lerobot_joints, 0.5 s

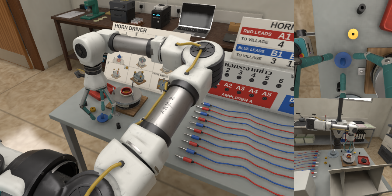R joints 126 23 -98 103 -72 86 -65, 490 27 851, 0 0 -100, 80 -60 0, 57, tips 0 -35 199, 31 17 199, -30 18 199. Torso joints 153. Base. Camera 0 -333 1385, 75 25 -61, 32 -95 0
{"j1.pos": 126.3, "j2.pos": 23.3, "j3.pos": -98.2, "j4.pos": 103.5, "j5.pos": -72.2, "j6.pos": 86.0, "j7.pos": -64.8, "grip.pos": 33, "thumb_x.pos": 0.0, "thumb_y.pos": -34.9, "thumb_z.pos": 199.2, "index_x.pos": 30.5, "index_y.pos": 17.3, "index_z.pos": 199.3, "middle_x.pos": -30.4, "middle_y.pos": 17.5, "middle_z.pos": 199.2, "t1.pos": 153.4, "forward.pos": 0.0, "left.pos": 0.0, "turn_left.pos": 0.0}

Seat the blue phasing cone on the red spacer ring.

{"j1.pos": 125.6, "j2.pos": 23.2, "j3.pos": -98.5, "j4.pos": 103.6, "j5.pos": -72.9, "j6.pos": 85.5, "j7.pos": -64.6, "grip.pos": 32, "thumb_x.pos": 0.0, "thumb_y.pos": -34.7, "thumb_z.pos": 199.2, "index_x.pos": 30.4, "index_y.pos": 17.3, "index_z.pos": 199.3, "middle_x.pos": -30.1, "middle_y.pos": 17.7, "middle_z.pos": 199.2, "t1.pos": 153.4, "forward.pos": -0.1, "left.pos": -0.1, "turn_left.pos": 0.0}
